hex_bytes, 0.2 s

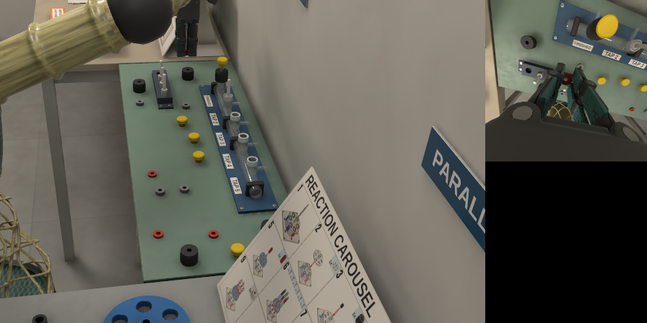R -100 728 1533, 0 100 0, 21 0 -98, 17. Camera 881, 4 58 82, 100 -7 0

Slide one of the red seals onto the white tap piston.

9539D1794800800800E5B
